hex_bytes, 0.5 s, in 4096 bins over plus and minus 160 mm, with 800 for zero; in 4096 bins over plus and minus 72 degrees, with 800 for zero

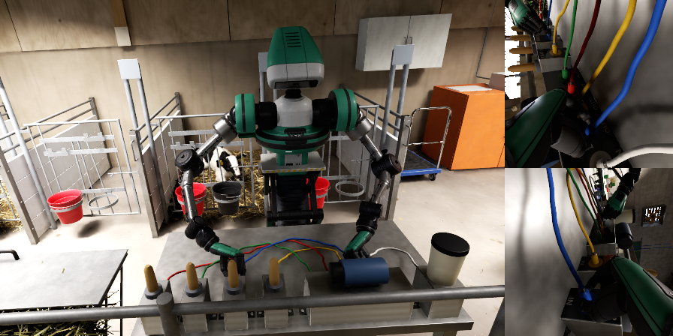R -85 717 717, 15 74 -65, 99 -14 7, 5, tips 17 33 124, 16 60 126, 7 45 62, -10 43 56, -22 42 51. L 322 721 729, 22 66 -72, 98 -14 17, 6, tips 9 -30 124, 16 -56 125, 7 -46 63, -10 -43 56, -22 -42 51. Base. Camera 771, -2 41 91, 100 5 0

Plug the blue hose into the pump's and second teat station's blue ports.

77E7EF86C800800800FFF8008917B68277717B28008008008008008008008008007927D486E800800800FFF8097717C281A8707CC8008008008008008008008008007F88007FF
